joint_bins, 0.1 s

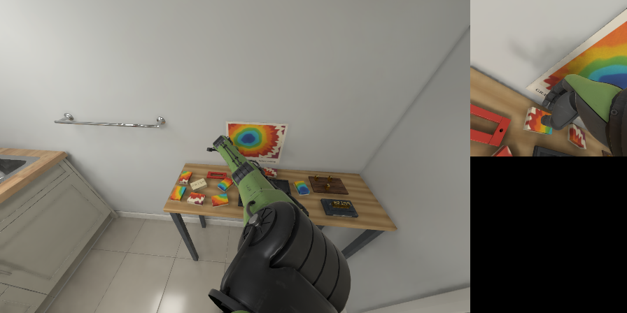R joints 36 45 39 -67 47, 462 -686 98, -20 -5 -98, 24 -97 0, 19, tips 14 29 124, 24 64 127, 7 62 126, -10 41 63. Torso joints 833. Base. Head -60 40. Camera 93 -74 737, 38 -66 -65, -86 -50 0

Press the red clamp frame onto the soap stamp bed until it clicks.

129 124 133 128 126 159 128 128 128 128 129 128 128 132 128 128 128 128 128 128 128 128 128 128
